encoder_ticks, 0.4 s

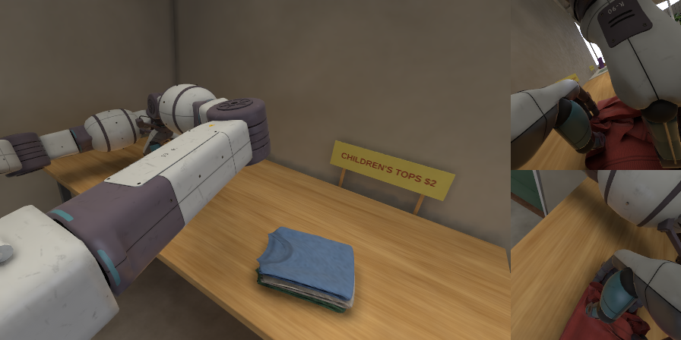R joints 135 3 -102 73 102 -71 -11, 754 199 843, -6 -44 -89, 18 88 -45, 42, tips 22 26 153, 30 89 154, 6 88 154. L joints 102 37 -55 63 125 -77 -68, 875 165 842, -7 -45 -89, -10 89 -45, 41, tips 21 -26 153, 30 -88 154, 6 -88 154. Torso joints 276. Base. Camera 126 -459 1321, 81 38 -44, 47 -88 9
3585,2085,892,2884,3210,1235,1925,42,22,26,153,30,89,154,6,88,154,3213,2471,1419,2768,3468,1170,1279,41,21,-26,153,30,-88,154,6,-88,154,276,0,0,2048

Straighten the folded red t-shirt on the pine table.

3585,2088,892,2887,3210,1235,1926,40,22,27,153,30,89,154,6,88,154,3214,2470,1420,2770,3466,1172,1282,41,21,-27,153,30,-89,154,6,-89,154,276,0,0,2048
